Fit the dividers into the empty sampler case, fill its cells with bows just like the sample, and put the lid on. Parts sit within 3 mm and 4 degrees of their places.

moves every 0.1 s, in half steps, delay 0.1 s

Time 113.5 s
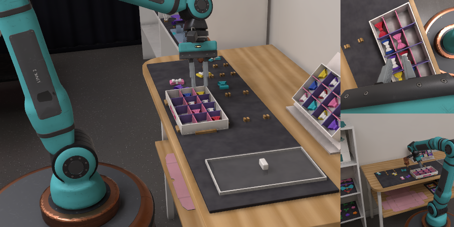C527 R517649582499592461400501506025

R528508679502556501500
R530508681502556501500
R530508681502556501500
R530508681502556501500
R530508681502556501500
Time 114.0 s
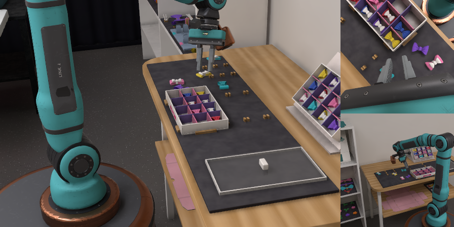C527 R523651616485592465409501541025

R530508681502556501500
R530508679502556501500
R530508679503558499500
R530508679503558499500
R530508679503556499500
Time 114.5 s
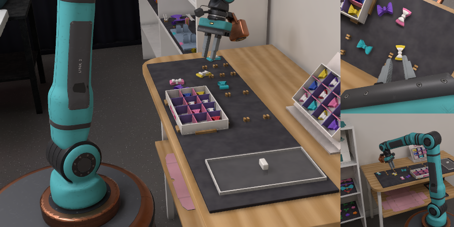C527 R529653651473593473431501572025

R531508667502552501500
R527512648502546501500
R520516614502536501500
R513524575502524501500
R506522543503514499500
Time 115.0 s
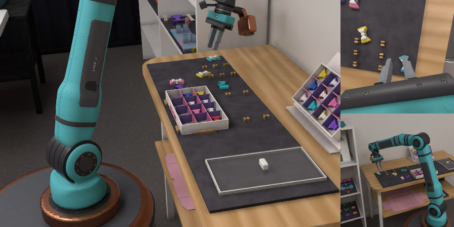C527 R534655677467593481453501588025

hold
R500506506
hold
hold
hold
hold
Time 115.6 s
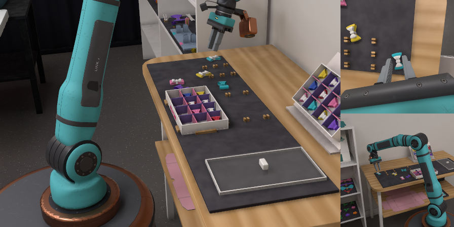C527 R535658680467593483456500590025

hold
hold
R499496497
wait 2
R499510497
R499524497
R499534497
R499536497
R498526499
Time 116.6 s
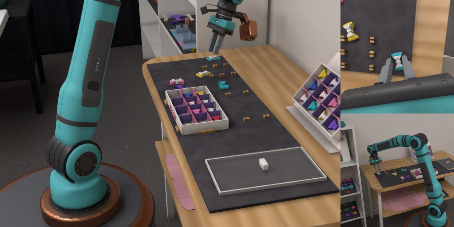C527 R535662680467593483456500590025

R498516499
R498506499
hold
hold
R498498499500500500497
hold
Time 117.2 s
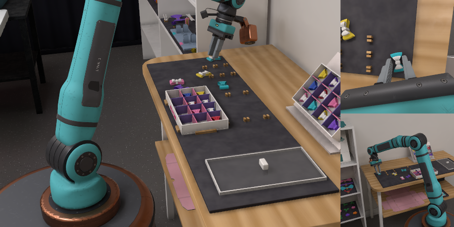C527 R535664680467593483456500590025

hold
R498498499500500500497
hold
R498496499500500500497
hold
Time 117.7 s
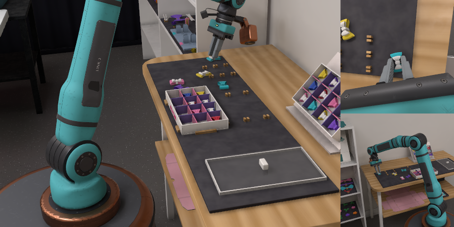C527 R535665680467593483456500590016

R499496497502500501497
hold
R499498497500500500497
R498498499500500500500
hold
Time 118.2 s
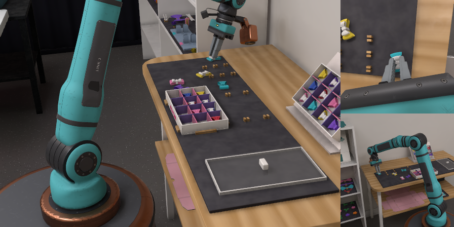C527 R535664680466593484456500590012

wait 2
R496488499
R496476499
R496458499
R497444497
R497432486500496500500
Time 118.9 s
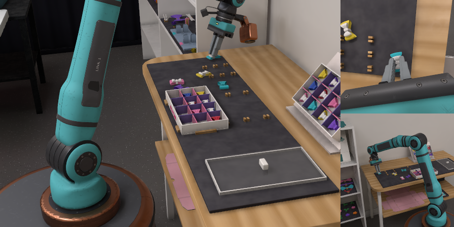C527 R535661680466593484456500590012

R495426468500492500500
R489440432500482500500
R483462396500472500500
R478482362500462500500
R474492337500456500500
